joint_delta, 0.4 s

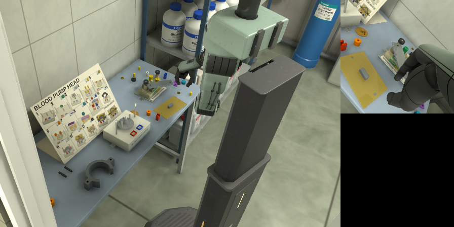R joints 50 21 89 39 -103 -74, 502 -304 132, 1 1 -100, 82 57 1, 17, tips 19 31 148, 20 82 150, 8 52 89, -13 49 80. Torso joints 784. Base. Camera -484 803 1257, 51 -53 -68, -65 -75 10

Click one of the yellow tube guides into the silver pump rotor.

R544585288487579382500t500500500i500500500m499500500r500500500 B500500500
